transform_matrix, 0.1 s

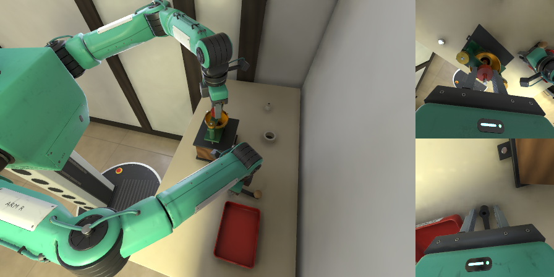R 719 -102 818, -12 4 -99, 34 94 0, 42. L 656 79 1021, -1 0 -100, 28 -96 0, 35. Base. Camera 688 -379 1474, -9 60 -80, 100 7 -6
right matrix: -0.934 0.336 -0.117 0.719 0.333 0.942 0.043 -0.102 0.125 0.001 -0.992 0.818; gripper: 0.042
left matrix: 0.960 0.278 -0.007 0.656 0.278 -0.960 0.000 0.079 -0.007 -0.002 -1.000 1.021; gripper: 0.035
base: 0.000 0.000 0.000

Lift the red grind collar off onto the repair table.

right matrix: -0.934 0.336 -0.117 0.720 0.333 0.942 0.043 -0.101 0.125 0.001 -0.992 0.827
left matrix: 0.961 0.278 -0.007 0.657 0.278 -0.961 0.001 0.079 -0.006 -0.003 -1.000 1.026; gripper: 0.025
